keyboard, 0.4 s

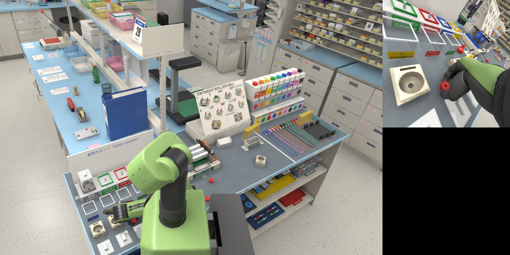R -224 1192 842, 0 100 -1, 33 1 94, 20, tips 15 30 124, 24 65 125, 6 66 125, -10 40 59. Base. Camera 1209, 3 58 81, 100 -5 0

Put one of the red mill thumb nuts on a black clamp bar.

> r39 x15 ring 0 1 -2
